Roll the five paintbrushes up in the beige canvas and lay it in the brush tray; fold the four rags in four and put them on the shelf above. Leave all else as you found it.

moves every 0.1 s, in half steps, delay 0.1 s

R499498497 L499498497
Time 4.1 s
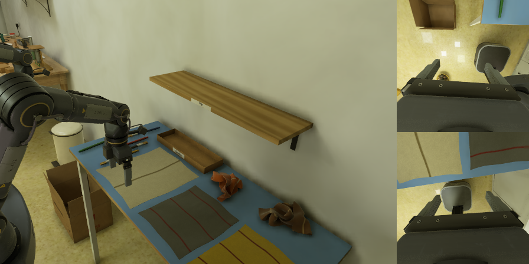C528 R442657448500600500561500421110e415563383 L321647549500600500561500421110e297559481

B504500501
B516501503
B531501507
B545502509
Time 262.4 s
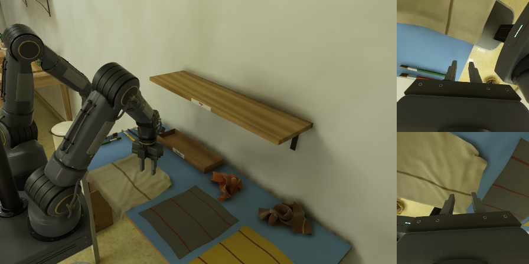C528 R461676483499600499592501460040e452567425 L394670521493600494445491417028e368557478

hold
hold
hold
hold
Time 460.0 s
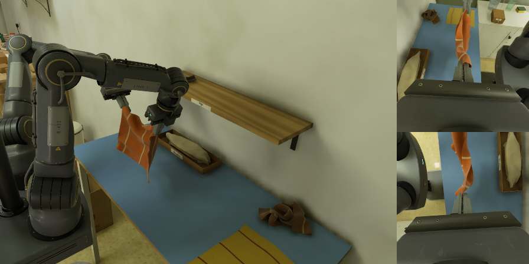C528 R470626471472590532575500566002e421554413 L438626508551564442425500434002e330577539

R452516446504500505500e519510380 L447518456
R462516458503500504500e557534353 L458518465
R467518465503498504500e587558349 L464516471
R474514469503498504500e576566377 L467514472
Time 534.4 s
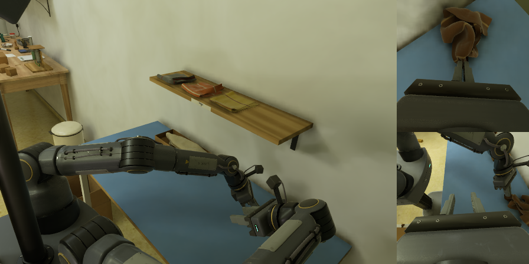C528 R535645397446557561575500566038e511611306 L564688450559580498497500400004e463614419

L440448489501516503500e468424496
L433442485499518502500
L426438484499520502500
L424436485501520503500
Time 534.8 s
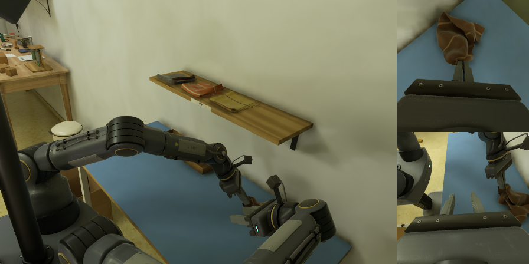C528 R535645397446557561575500566038e511611306 L552678448558581492487500401003e456597418

L424432485501520503500
L428430489502518501500
L432428494502520501500
L437426497501520503500
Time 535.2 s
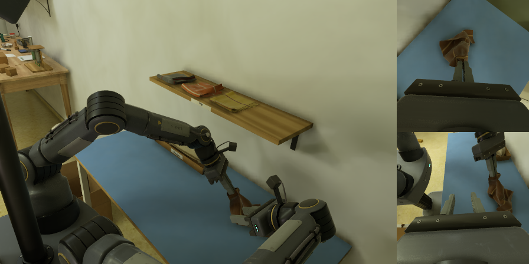C528 R535645397446557561575500566038e511611306 L538666445556582485475500403003e444581417

L443422500501520503500
L444416501501522503500
L445412504501522503500
L446410506503522504500
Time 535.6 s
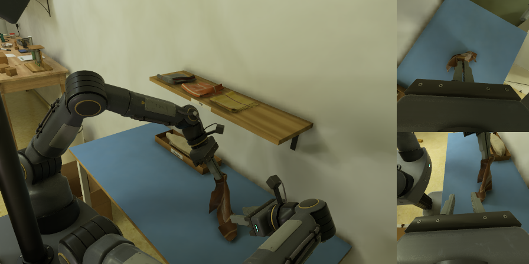C528 R535645397446557561575500566038e511611306 L526650444553582478461501408003e432570419

L446408506503520504500
L448408507503520504500
L453412510501520503500
L456416512501522503500
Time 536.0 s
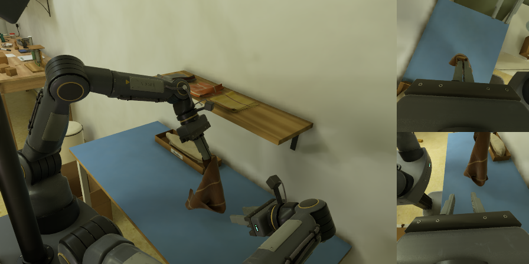C528 R535645397446557561575500566038e511611306 L514630445546584471446501416003e421563422

L459424511503520504500
L464428512503518504500
L465434513501516503500
L467440514501514503500
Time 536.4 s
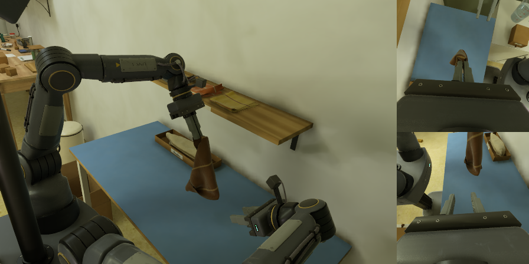C528 R535645397446557561575500566038e511611306 L505613447540585466434500425003e415559426

L470442513503512502500
L472446514503512502500
L474454513501512503500
L483472509
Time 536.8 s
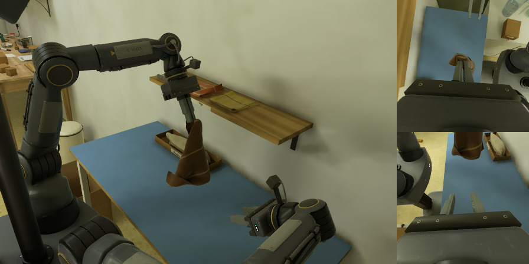C528 R535645397446557561575500566038e511611306 L499601450535586464427500431003e413558430

hold
L497498498
hold
hold
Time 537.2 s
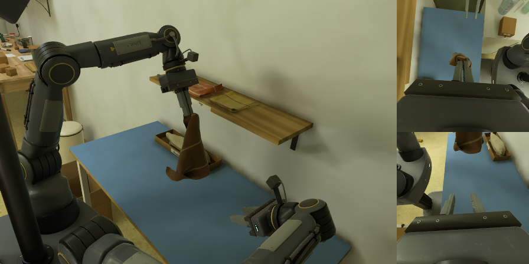C528 R535645397446557561575500566038e511611306 L498598451533587462425500433003e413558431

hold
L496498500501502498500
L496500500
hold
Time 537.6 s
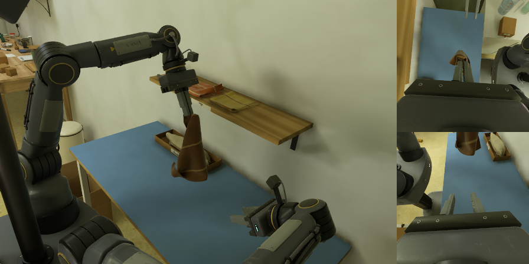C528 R535645397446557561575500566038e511611306 L498598451533587462425500434003e413558431

L498500499500500500500
L498498499
hold
hold
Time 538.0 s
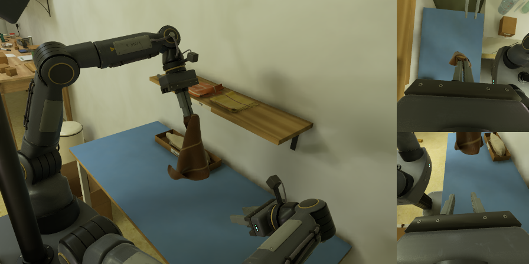C528 R535645397446557561575500566038e511611306 L498598451533587463425500434003e413558431

hold
hold
hold
hold
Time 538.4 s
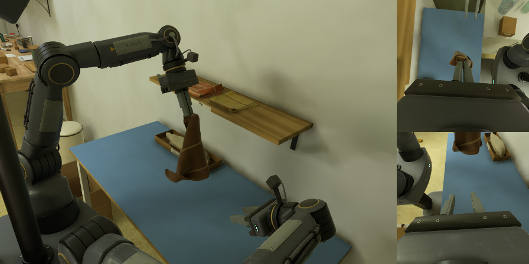C528 R535645397446557561575500566038e511611306 L498598451533587463425500434003e413558431

hold
hold
hold
hold
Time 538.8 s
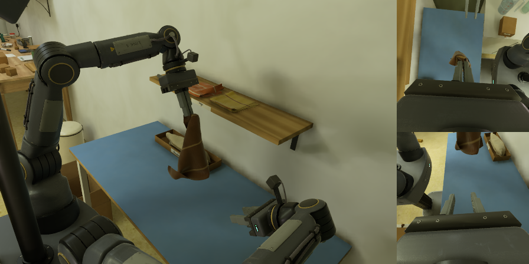C528 R535645397446557561575500566038e511611306 L498598451533587463425500434003e413558431

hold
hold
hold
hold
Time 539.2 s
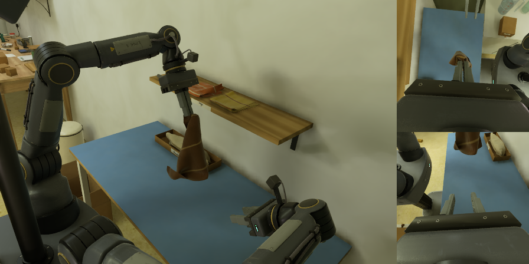C528 R535645397446557561575500566038e511611306 L498598451533587463425500434003e413558431

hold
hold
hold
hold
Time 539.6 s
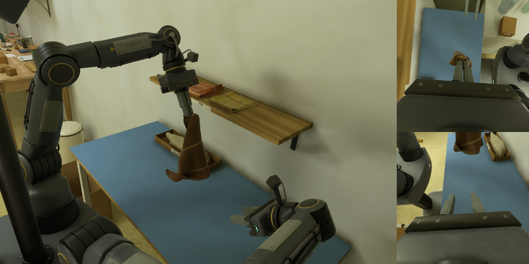C528 R535645397446557561575500566038e511611306 L498598451533587463425500434003e413558431

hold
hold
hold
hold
